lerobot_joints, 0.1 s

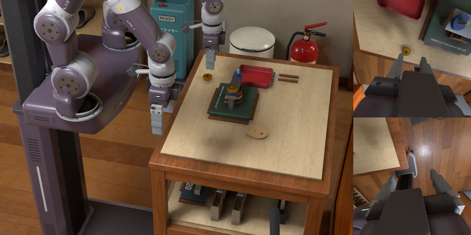R joints -3 -11 27 126 0 38 4, 299 -175 194, -1 0 -100, 0 -100 0, 94. L joints 23 10 34 114 0 22 -17, 335 306 96, 0 0 -100, 11 -99 0, 46. Torso joints 688. Base. Camera 659 -1408 1162, -20 77 -60, 97 25 -1
{"right_j1.pos": -3.4, "right_j2.pos": -11.0, "right_j3.pos": 26.8, "right_j4.pos": 126.4, "right_j5.pos": -0.2, "right_j6.pos": 38.2, "right_j7.pos": 3.6, "right_grip.pos": 100, "left_j1.pos": 23.1, "left_j2.pos": 10.3, "left_j3.pos": 33.7, "left_j4.pos": 113.8, "left_j5.pos": -0.1, "left_j6.pos": 22.1, "left_j7.pos": -16.9, "left_grip.pos": 49, "t1.pos": 688.2, "forward.pos": 0.0, "left.pos": 0.0, "turn_left.pos": 0.0}

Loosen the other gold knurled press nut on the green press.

{"right_j1.pos": -3.4, "right_j2.pos": -11.0, "right_j3.pos": 26.8, "right_j4.pos": 126.3, "right_j5.pos": -0.1, "right_j6.pos": 38.2, "right_j7.pos": 3.5, "right_grip.pos": 100, "left_j1.pos": 17.1, "left_j2.pos": 6.5, "left_j3.pos": 29.5, "left_j4.pos": 113.9, "left_j5.pos": 0.0, "left_j6.pos": 30.1, "left_j7.pos": -40.0, "left_grip.pos": 49, "t1.pos": 688.1, "forward.pos": -0.2, "left.pos": -0.1, "turn_left.pos": 0.0}
